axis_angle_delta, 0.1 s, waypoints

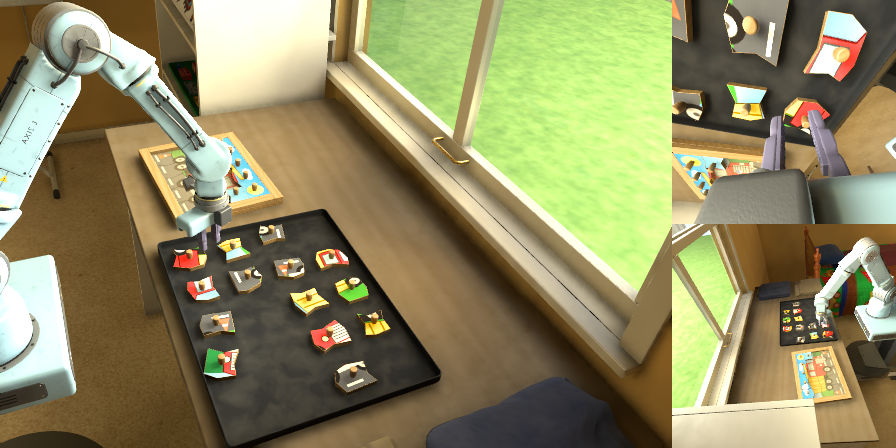R 498 105 846, 0 0 -100, -89 -46 0, 25. Base. Camera 254 -912 1689, 37 70 -61, 91 -41 7

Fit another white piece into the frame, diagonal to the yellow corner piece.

position: -3.5 -6.1 -2.2; rotation: -0.01 0.41 0.91 0.6
